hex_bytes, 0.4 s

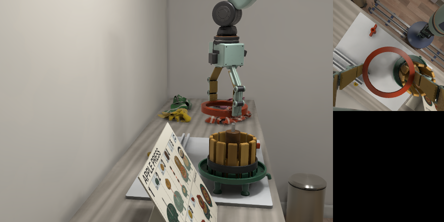R 208 318 1417, 0 100 2, 34 2 -94, 168. Base. Camera 558, 0 22 97, 100 1 0

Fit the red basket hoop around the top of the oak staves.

6A0C967D3800800800147800800800
